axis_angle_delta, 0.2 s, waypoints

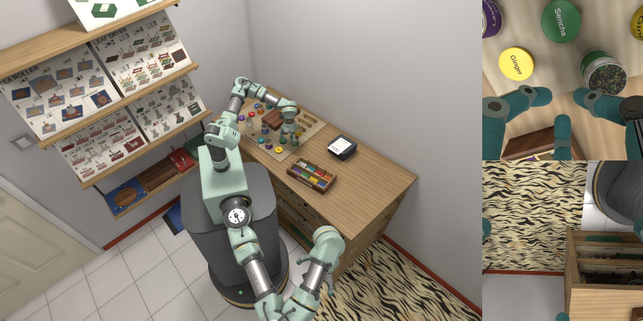R 298 -399 259, 0 0 -100, 0 100 0, 142, tips 0 -82 147, 71 41 147, -71 41 147. L 413 404 93, 0 0 -100, 70 71 0, 25, tips 0 21 146, 18 -10 146, -18 -10 147. Base. Camera 97 -704 1306, 0 65 -76, 97 -17 -14

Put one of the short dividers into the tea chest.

right position: 0.0 0.0 0.0; rotation: -0.98 0.18 0.12 0.1
left position: -0.4 7.5 0.4; rotation: 0.00 0.02 1.00 3.5; gripper: 2.5; thumb: 0.0 0.0 0.0; index: 0.1 0.1 0.0; middle: 0.0 0.0 0.0
base: 0.0 0.0 0.0
